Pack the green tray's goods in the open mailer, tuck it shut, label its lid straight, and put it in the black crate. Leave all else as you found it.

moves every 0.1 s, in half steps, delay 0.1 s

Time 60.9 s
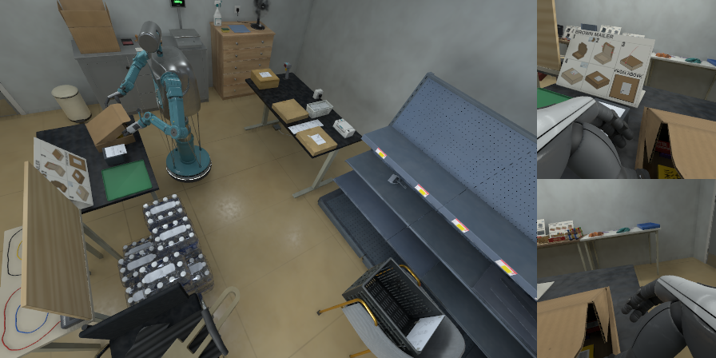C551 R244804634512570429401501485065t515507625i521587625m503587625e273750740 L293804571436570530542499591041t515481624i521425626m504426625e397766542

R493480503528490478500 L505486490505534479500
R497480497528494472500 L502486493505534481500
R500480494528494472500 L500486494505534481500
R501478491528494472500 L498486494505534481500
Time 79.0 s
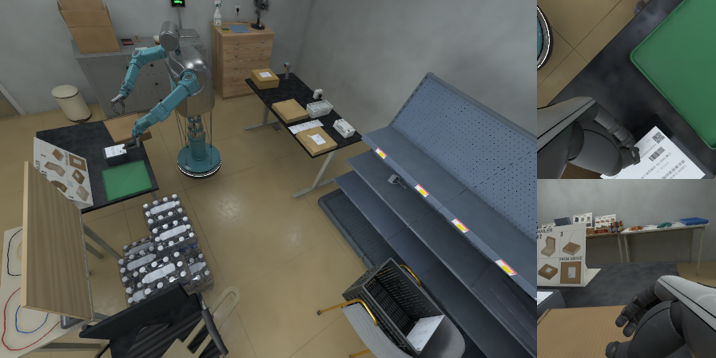C551 R261802621530567432408500460018t516526625i521561626m504558626e282742728 L295817540418530452473405485000t515457624i521448624m504448625e375731545

R492502497501498502500t500506499i500493499m500495499 L492450497
R492500497t500506499i500494499 L491446504
R493500494500498500500t499505500 L487448516
R493500492502496499500t499504500i500498500m500499500 L487466548500496500500
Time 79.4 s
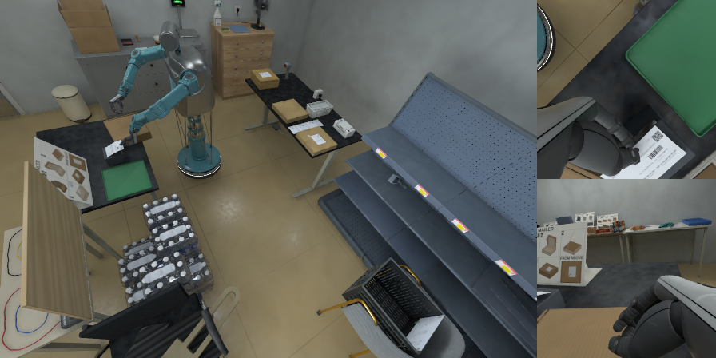C551 R260803619530567433409500459003t516534624i521552625m504551625e281741726 L294807540418531452473405485000t515457624i521448624m504448625e376724543

R493500492t500504500 L486484581500494500500
R491502495501498502500t500505500 L486496596500494500500
R492502497501498502500t500505500 L485502598500494500500
R493502494t500505500 L487504598500494500500e444514543
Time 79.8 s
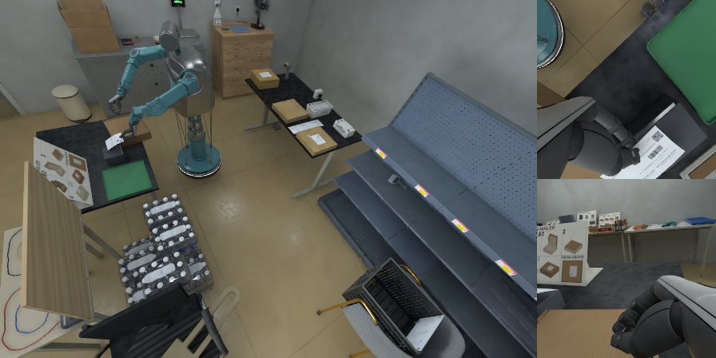C551 R258803618532568434410500457000t515539624i521551625m504550625e280739723 L290802557420531449474405484000t515457624i521448624m504448625e367724548

R491500493502498499500t501506498i500495498m500498499 L487502598500494500500
R493500494t501507497i500494498m500497499 L487502598500494500500
R491500495501498502500t500503499i500496499m500499500 L487502598500494500500
R493502494501498502500 L488502595500494500500
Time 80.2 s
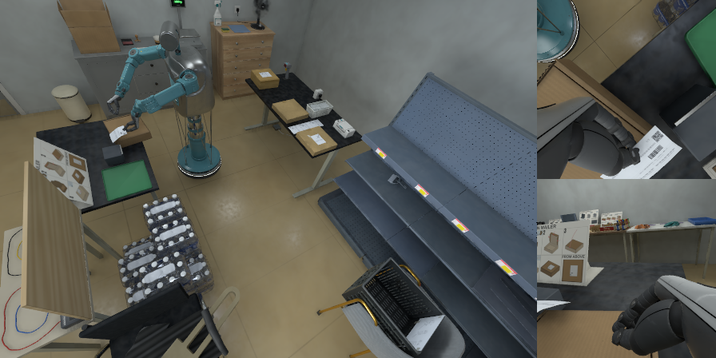C551 R256803617533569435410500456000t515541624i522551625m504549625e279738721 L288803575422531446474405483000t515457624i521448624m504448625e358727556

R493502494500496500500i499497499 L489504597500494500500
R491502495m500500499 L486502596500494500500
R491500495502498499500 L487504593500494500500
R493500494503498501500 L489512577
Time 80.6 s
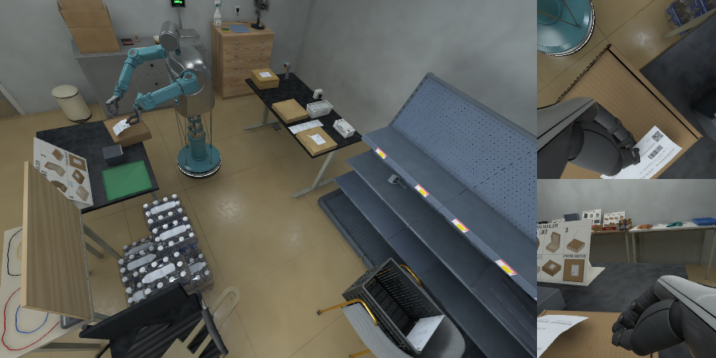C551 R255803616534569436411500454000t515540625i521550626m504550625e279737718 L285803595424531443475405482000t515457624i521448624m504448625e348732570

R493500494 L494518556501496502500
Rm500499500 L496512529
L499504509
hold
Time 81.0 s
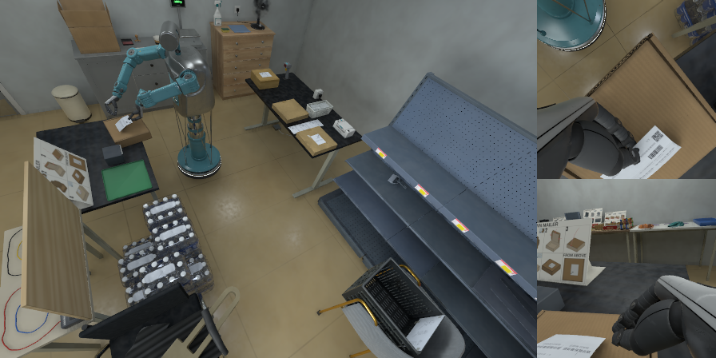C551 R254803615534570437412500453000t515541625i521550626m504550625e278735716 L284806608426530440476405481000t515457624i521448624m504448625e344736581

hold
hold
hold
hold
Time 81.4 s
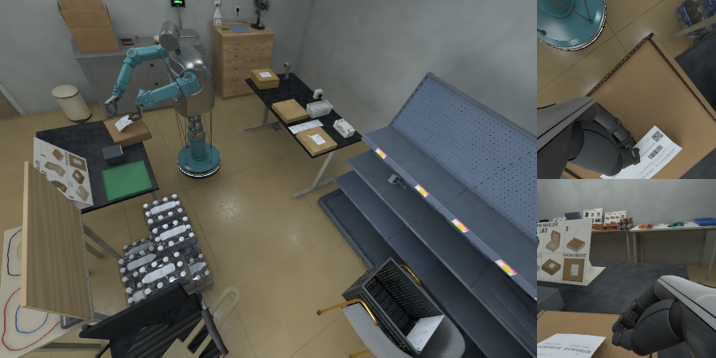C551 R254803615534570437412500453000t515541625i521550626m504549625e278735716 L284806608426530440476405481000t515457624i521448624m504448625e344736581

hold
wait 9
Lt505464479m501515491
Ri500498499
hold
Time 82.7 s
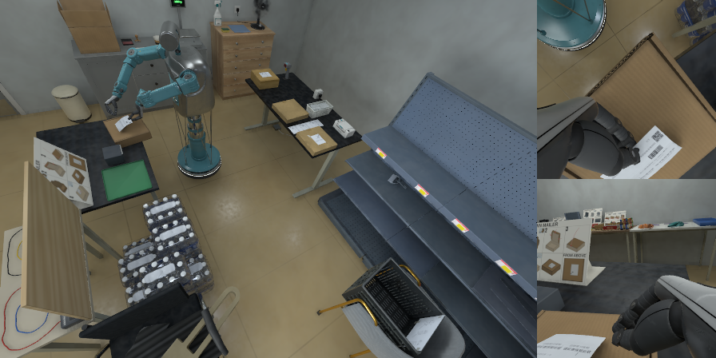C551 R254803615534570437412500453000t515541625i521550626m504549625e278735716 L284806608426530440476405481000t515457624i521448624m505448625e344736581

hold
hold
R514504480503502501500t501504499i499497499 L497508497502500495500
R527508459506504504500 L491514495506500493500
R534512450508504503500 L493516494508500493500
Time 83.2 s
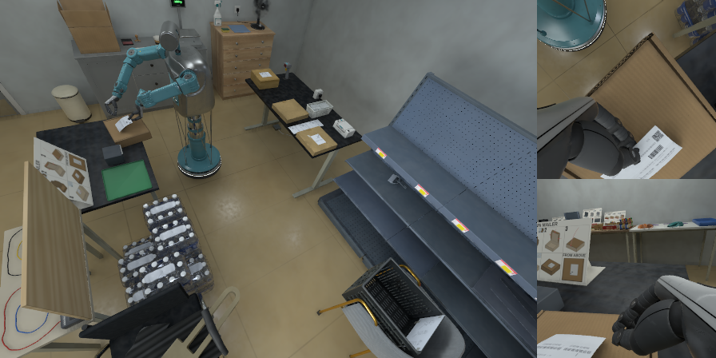C551 R254804613533570437412500453000t515541624i521551626m504550625e278736715 L283806607426531441475405481000t515457624i521448624m506448625e344736581

R533516453505504502500 L496514495507500491500
R531520458t501503499i500497499 L497514499507502491500
R529526465 L498512501507500491500
R520530475 L500508500504500494500
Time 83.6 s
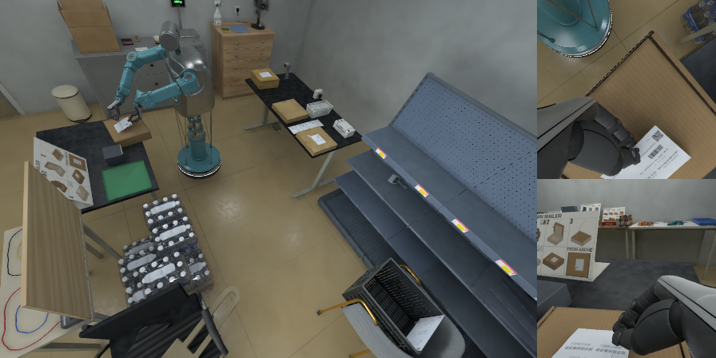C551 R262808602531573439410500455000t515541624i521551626m504550625e281742706 L282810607428540443469408475000t515457624i521448624m506448625e345737580

R510534487i500497499 L500504500503500497500
R504536494 L500502500501500497500
R505534496 L501500502
R503520497
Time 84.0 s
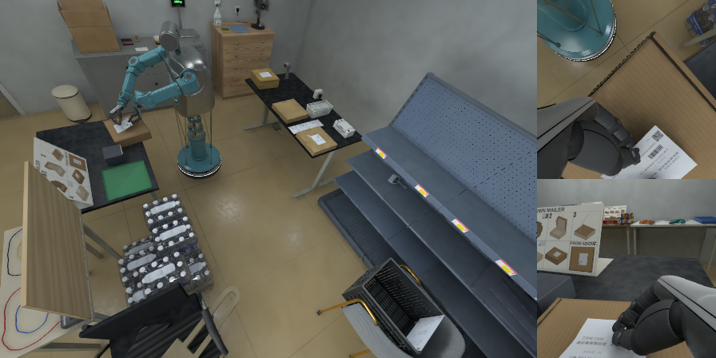C551 R264815600531573439411500455000t515541624i521551626m504550625e284748703 L282811607430543444466410473000t515457624i521448624m506448625e345737580

hold
hold
hold
L502498499t502480492i499512495m499508496
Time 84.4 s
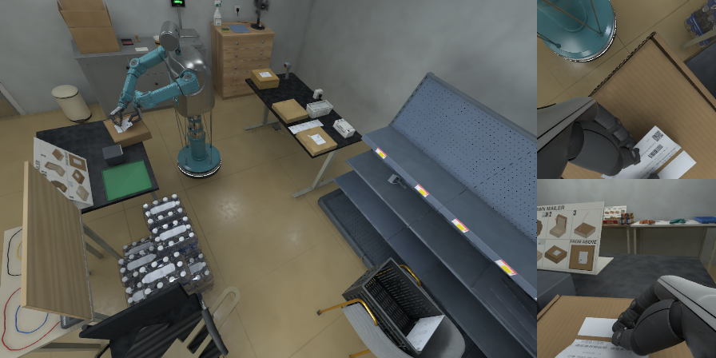C551 R264816599530573439410500455000t515541625i521551626m504548624e285748702 L282811607430543444466410473000t515457624i521448624m506448625e345737581

L502496499t500499500i500501500m500501500
L502494499t500501500i500499500m500499500
L503496501t500501500i500498500m501498500
L509496507t500501499i500498499m501498499
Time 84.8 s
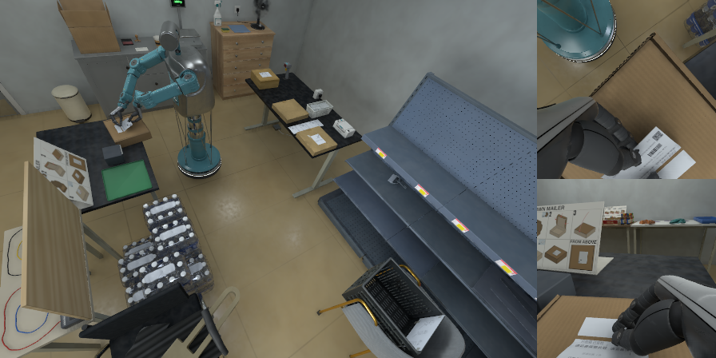C551 R264816599530573438410500455000t515541625i521551626m504548623e285748702 L283810607430543444466410473000t515459625i521447625m506446626e345737580

L518496512t500502499i500497499m500498499e497492499
L524496518t500509500i500491500m500492500
L530496527t500509500i500489500m499491499
L538494532i500490500m499492499
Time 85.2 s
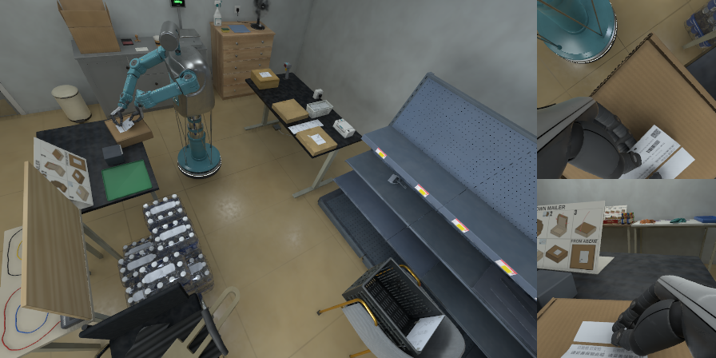C551 R265816599531573439411500455000t515540625i521551626m505545622e285749702 L286810609430543443466410474011t515464624i521438625m506439626e344736580

L547492537500500500500m498496499
L554490543t500502500m498499498
L558490548499500503500m498502498e501518513
L557490546497500503500i500504500m499503500e509538512
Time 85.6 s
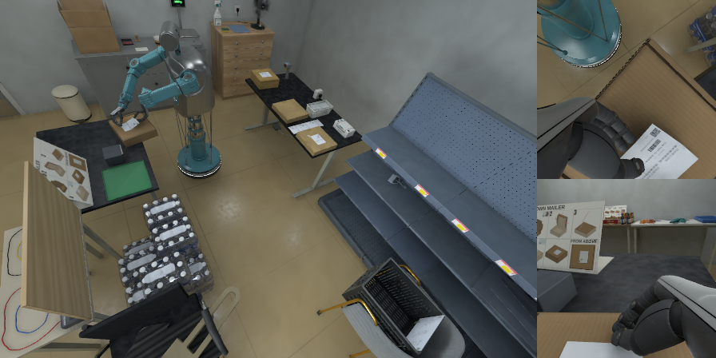C551 R265816599531573439411500455000t515540625i521551626m504545622e285749703 L294808616429543444466410474022t515469624i521431625m504432625e344737581

L551490542i500506501m500504501e516548513
L532494526e512532508
L512498508
hold
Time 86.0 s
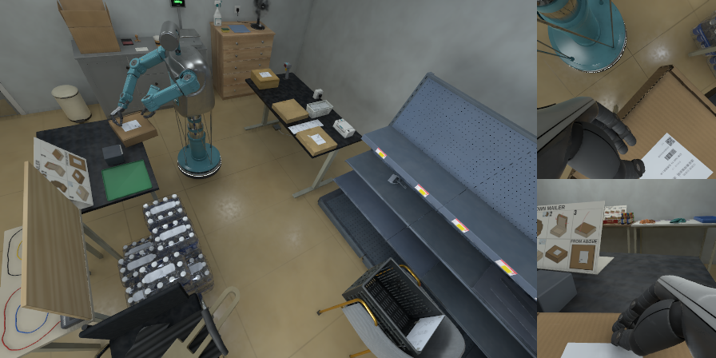C551 R265816599531573439411500455000t515540625i521551626m504545622e285749702 L305806624429541443468409475019t515470624i521436626m504436625e346744583

hold
hold
hold
L498500501
L496500501
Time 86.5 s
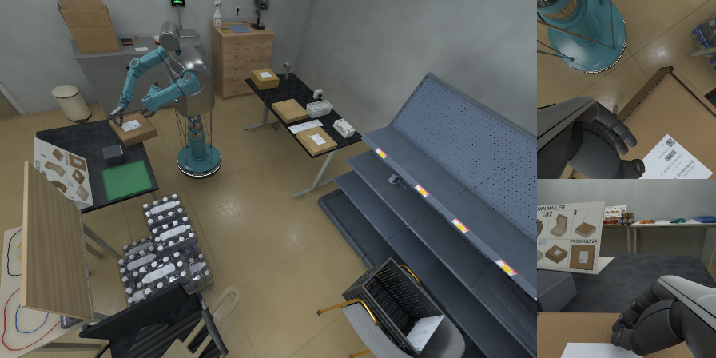C551 R265816599531573439411500455000t515540625i521551626m504545622e285749702 L305806624429541443468409475018t515470624i521437626m504437625e346745583

hold
hold
hold
L520498524501494502500t500506500i500494499m500494500e507530519
L540500547499490503500t500512500i500488499m500488500e518558540
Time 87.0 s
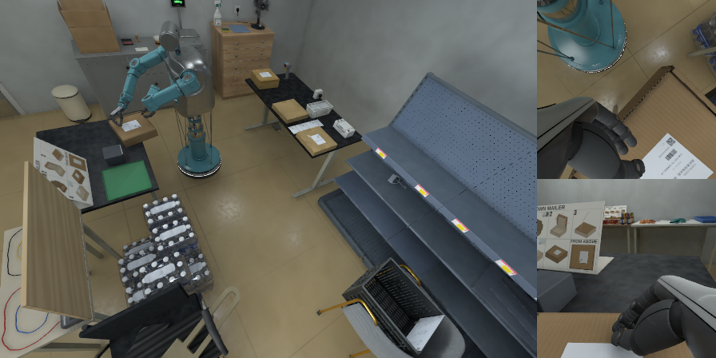C551 R265816599531573439411500455000t515540625i521551626m504545622e285749702 L305806625429541443468409475018t515470624i521437626m504437625e346744584

L542518548498490501500t500516501i500484500m500484500e527570547
L531536535498492501500t500518500i500482500m500483500e533568541
L519552521497496503500t500518500i500482500m500482500e540566531
L508558510496498506500t500518500i500483500m500482500e543560526
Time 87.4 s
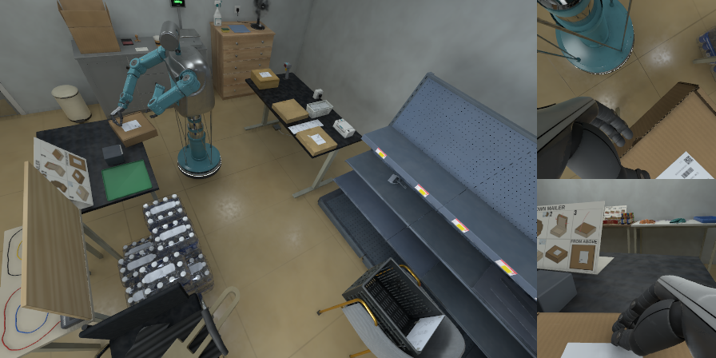C551 R265816599531573439411500455000t515540625i521551626m504545622e285749702 L312810633432540438470408473051t515486625i521420625m504420625e352758592

L506552504493500509500t500517500i500485500m500482500e539548523
L503544503490502513500t500515499i500489500m500486500e533538524
L501536504487502516500i500492499e530534527
L501532502483500517500e531532529
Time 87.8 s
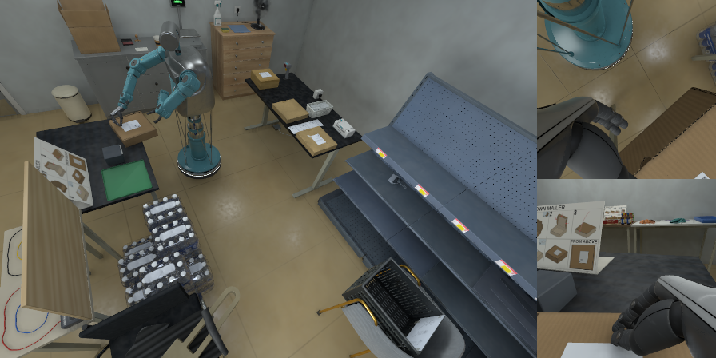C551 R265816599531573439411500455000t515540625i521551626m504545622e285749703 L314820635431532436476405478096t515508624i521398625m504397626e360768597

L503530501483500517500e530528531
L502530499484500519500e532526533
L500530500484500519500e532524533
L500528500483502517500e528522534
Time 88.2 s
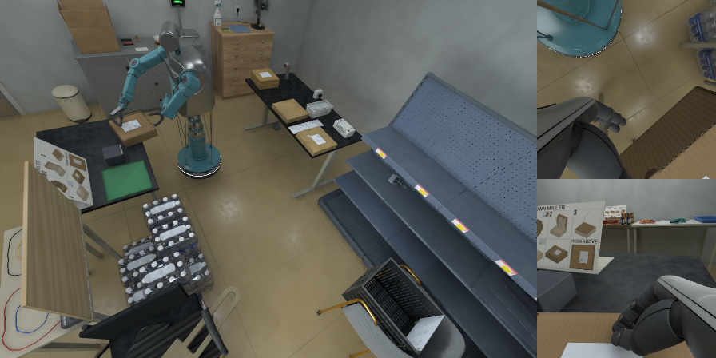C551 R265816599531573439411500455000t515540625i521551626m504545622e285749702 L314826635428514432489401490096t515512623i521395624m504394625e366774604

L501516502489502511500e519514521
hold
hold
L499502498
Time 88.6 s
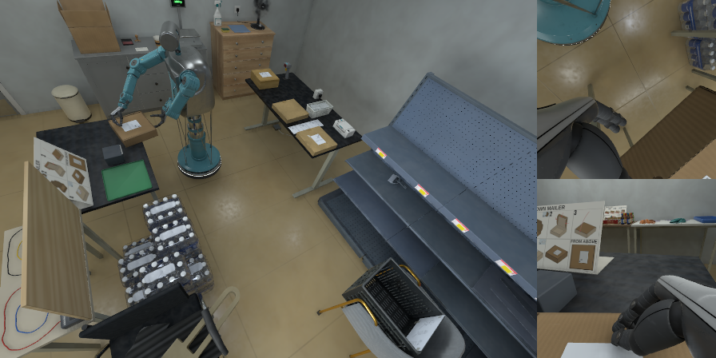C551 R265816599531573439411500455000t515540625i521551626m504545622e285749703 L314829635427503432498400498096t515512623i521395624m504394625e370778609

hold
hold
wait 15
L481500484t500491502i500506501m500502500e501500491
L463500467t500486502i500512501m500508500e504502483
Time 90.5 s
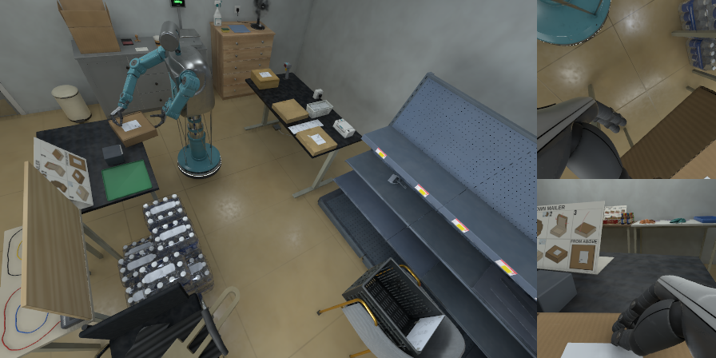C551 R265816599531573439411500455000t515540625i521551626m504545622e285749703 L314829635426503432498400498096t515512623i521395624m504394625e370778609

L458500458t500484501i500514501m500512500e505502481
L461500461t500488500i500512500m500511500e506502483
L466500468t500490500i500511500m500512500e508504488
L471500475i500510500m500512500e510506494
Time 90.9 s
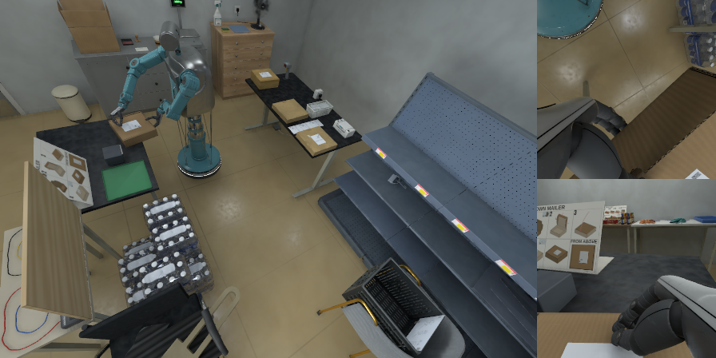C551 R265816599531573439411500455000t515540625i521551626m504545622e285749703 L305829626427503432497400498070t515494624i521412626m504407625e371778605

L480500482t500494500i500498500m500511500e509506496
L487500490t501484499i500509500m500502500e507504497
L491498495t502468495i500519499m501506499e504502499
Lt503456489i499529496m501511498e502500499
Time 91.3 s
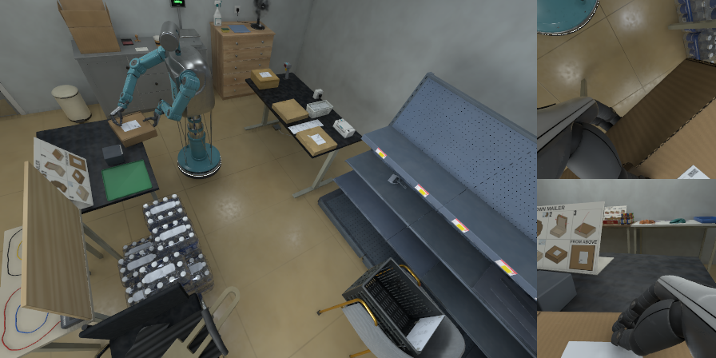C551 R265816599530573438411500455000t515540625i521551626m504547623e285749703 L302829624426503432497400498062t516490625i521413626m504413626e373779605

Lt503458489m500512498
Lt503458488i499530495m500514498
hold
L497502497
hold
Lt502462490i499527496m500513498
Lt502465492i499524497m500511498
Lt502467493i499523497
Lt502469494i500522498m500510499
Lt502470494i500521498m500509499
R501508504 Lt501471495
R513506510502494499500 Lt501470494
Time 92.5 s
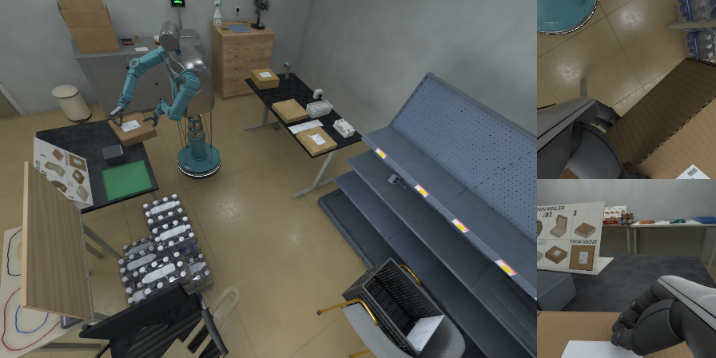C551 R265816599530573438411500455000t515540625i521551626m504547623e285749703 L302829624426503432498400498061t516489624i521414626m504413625e373779605

R526506518502486499500 Lt502468493i499522497
R536506527 Lt502465493i499524497m500510499
R541506533 Lt502462491i499526496m500512498
R542508537e505512545
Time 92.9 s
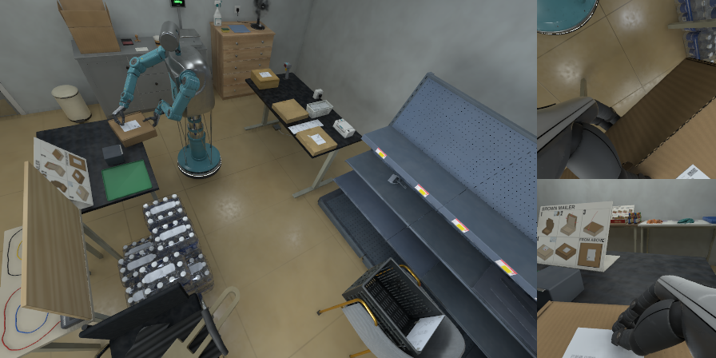C551 R269816602534573441413500450000t515541625i521551626m504548624e284748706 L302829624426503432498400498061t515489624i521414625m504413625e373779605

R543508539
R545508538
R545508538
R542506537 Lt503463492i499525497m501511499
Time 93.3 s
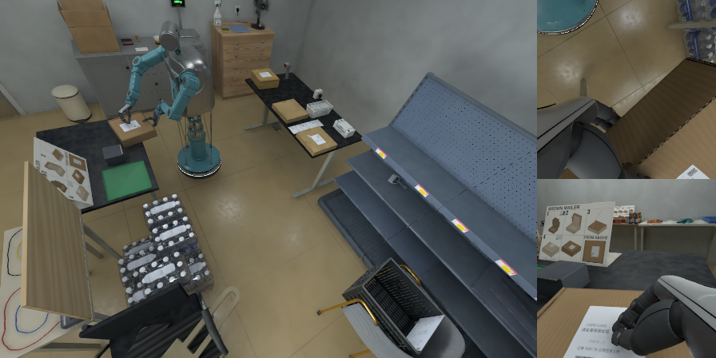C551 R279816611534573441413500450000t515541625i521551626m504548624e286752718 L302829623426503432498400498061t515489624i521414625m504413625e373779605

R541504533 Lt502464492i499524497
R537496518
R531490496 Lt502466492i500523497m500510498
R521496481
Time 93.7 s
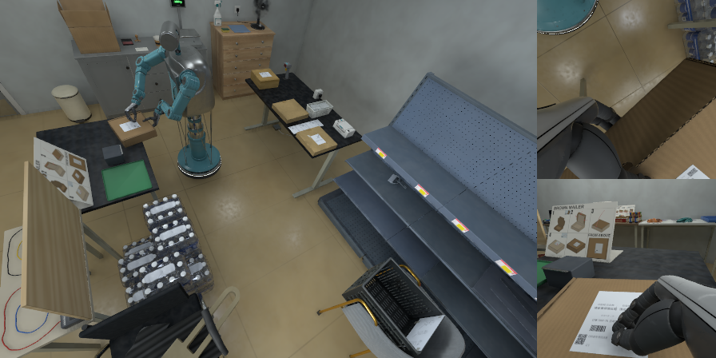C551 R286816616534573441413500450000t515541625i521551626m504548624e287753723 L302829623426503432498400498061t515489624i521414625m504413625e373779605

R514508475 Lt502466493m500510499
R498512473e498502468
R479506469
R468504467
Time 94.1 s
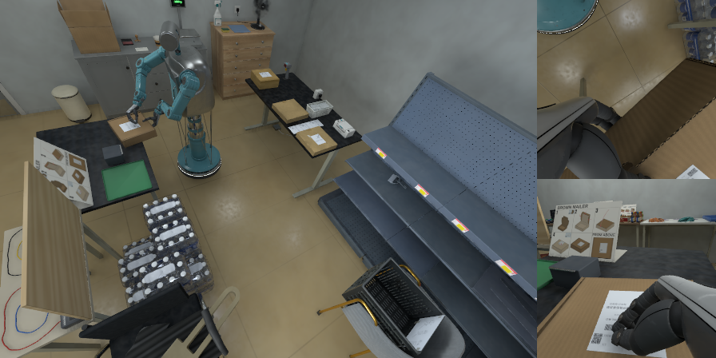C551 R289816611534573441413500450000t515541625i521551626m504547623e287755719 L302829623427503432498400498061t515489624i521414625m504413625e373779605

R463502467t500503498 Lt502467493i499522497
R461502466
R461502466
R463504467
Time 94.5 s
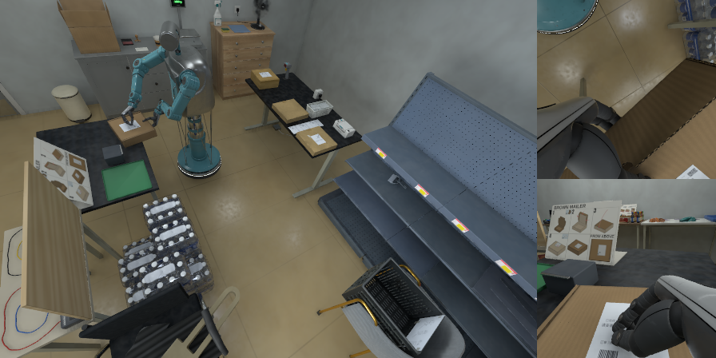C551 R281816603535573441414500450000t515540624i521551625m504546623e286752709 L302829623427503432498400498061t515489624i521414625m504413625e373779605

R463502467t500504499
R478496470
R495490472
R511492474 Lt502468494m500509499
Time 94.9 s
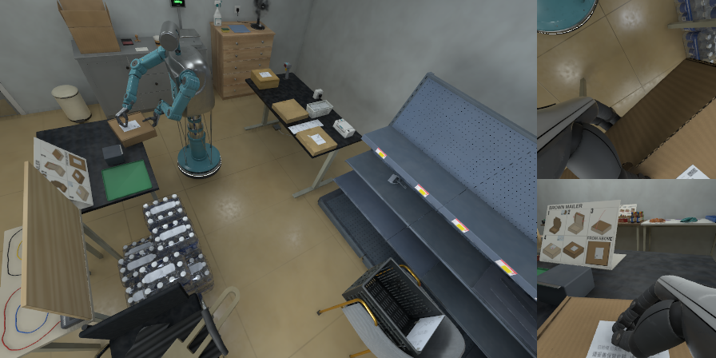C551 R275816596535573441414501450000t515540624i521550625m504547624e285749701 L302829623426503432498400498061t515489624i521414625m504413625e373779605

R519498477
R525508488e507510491
R528510500
R534508517
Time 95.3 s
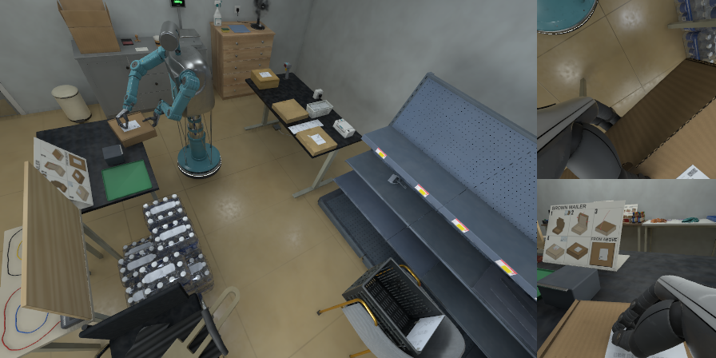C551 R279816593534573441413500450000t515540624i521550625m504548624e287751699 L302829623426503432498400498061t515489624i521414625m504413625e373779605

R540508531 Lt502466493m500510499
R539508540
R540506542
R542506542
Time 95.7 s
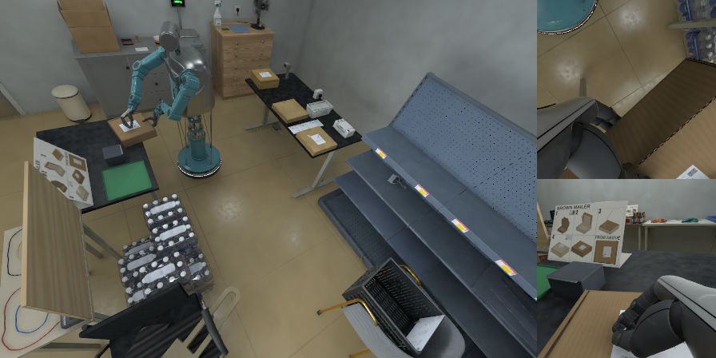C551 R286816598534573441413500450000t515540624i521550625m504548624e287754706 L302829623426503432498400498061t515489624i521414625m504413625e373779605

R539504539i500498499e504508537
R522486534
R499464530
R470452540
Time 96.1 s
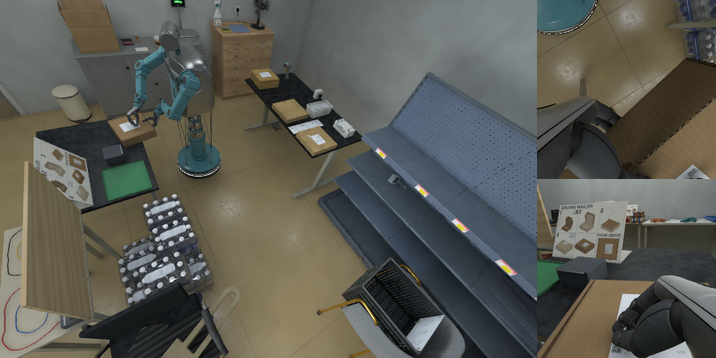C551 R293815606534573441413500450000t515541624i521551625m504549624e288756714 L302829623426503432498400498061t515489624i521414625m504413625e373779605

R446452553500498500500
R431458566e475440563
R425464572e482438565
R422468576497500499500e489438565
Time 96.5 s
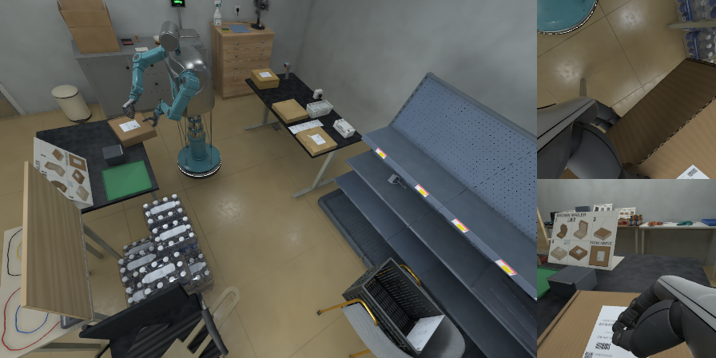C551 R283805616534573441414500450000t515541624i522551625m504549624e283746725 L302829623426503432498400498061t515489624i521414625m504413625e373779605

R421468578
R421470578499500498500
R427470572
R455482544
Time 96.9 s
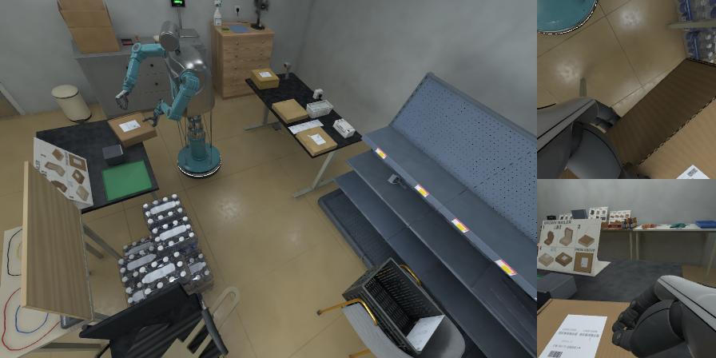C551 R267798633534572440413500450000t515541624i522551625m504549624e281732738 L302829623426503432498400498061t515489624i521414625m504413625e373779605

R482494515
hold
R500500500500500500500
R501500504t500503499m500501500 L500498500
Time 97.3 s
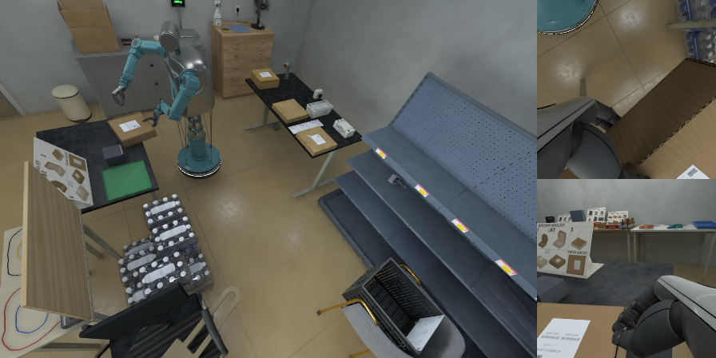C551 R261796638535572440414500450000t515541624i522551625m504549624e281727741 L302829623426503432498400498061t515489624i521414625m504413625e373779605

R501496525500504500500t500496500i500505501m500507501 L500484500
R499490548503508501500t500484501i500517502m500514502 L500470500
R500486560503510501500t500477501i500524501m500523501 L500462500
R501486562503512501500i499519499m500517499 L500458500
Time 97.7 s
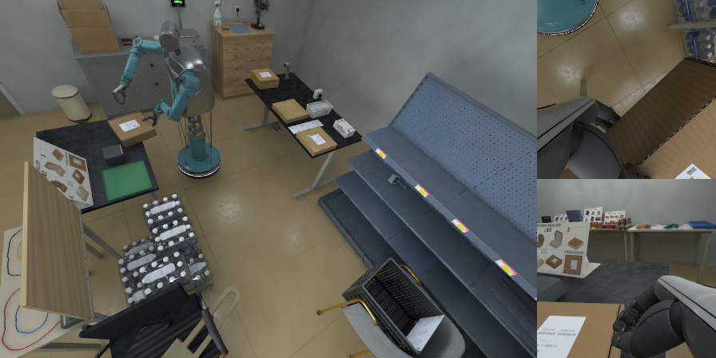C551 R261794645532573439412500453013t515532624i522561627m504559626e284726749 L302825623426504432497400498061t515489624i521413625m504413625e373779603

R504486561503512501500i500511498m500514499 L503444501
R509488557503512501500 L503428503t502468493
R512490536499502498500i500502500 L503414501
R513496512497488497500 L505410496
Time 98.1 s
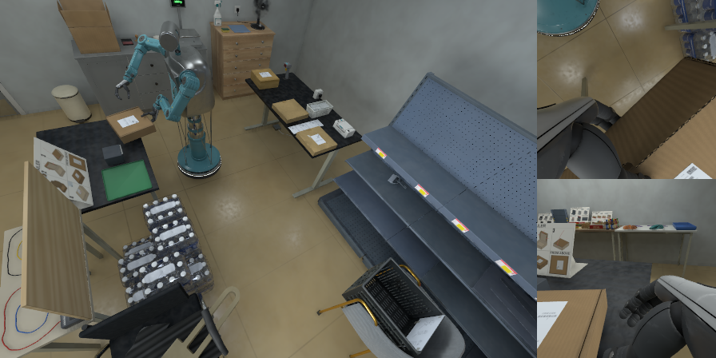C551 R262792657526574438408500461044t515518625i521576625m504576625e290724759 L302812624426504433497400497061t515489624i521413625m504413625e371777599

R514500492494480496500 L510412477500500500500
R518502486493480494500 L514416454
R521502483493480494500 L518432424502498499500
R522504479494480496500 L520450402503496497500
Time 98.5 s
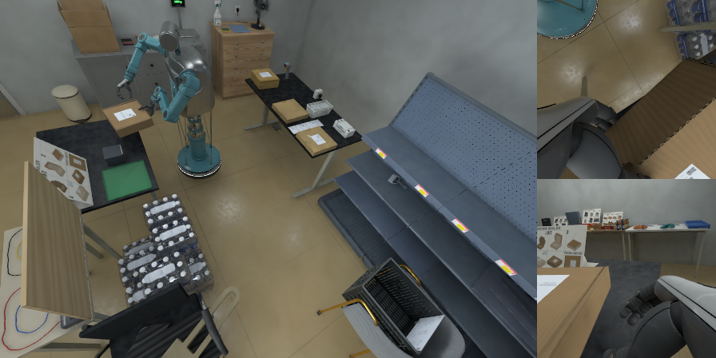C551 R265791657536571439413501451045t515517625i521577625m504577625e289721757 L304796619426506433496400496061t515489624i521413625m504413625e370775593

R521504477494480496500 L522460391502496495500
R523504476493480494500 L523462390503496497500
R524502478493480494500 L524464392505496496500
R524502478493480494500 L524464392505496496500
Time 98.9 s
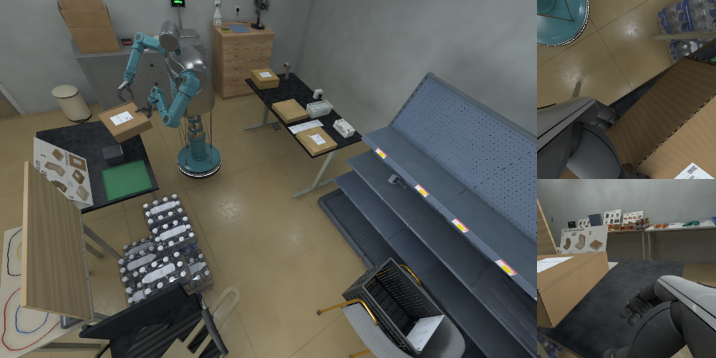C551 R270792652547566442421501438045t515517625i521577626m504577625e284719751 L309787597428512432492401492061t515489624i521413625m504413625e377771574

R521504477494480496500 L522464391503498497500
R521504477494480496500e486506471 L522464391502498495500
R523502476493480494500 L523464390502496495500
R522502479493482494500 L523466399503496497500
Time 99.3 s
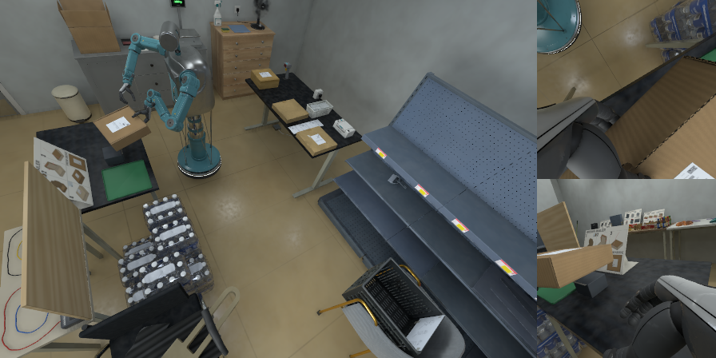C551 R275792647557562447431501427045t515517625i521577625m504577625e281719744 L314780574429518432487402488061t515489624i521413625m504413625e388763557

R514502486 L514476437
hold
L500498500
hold
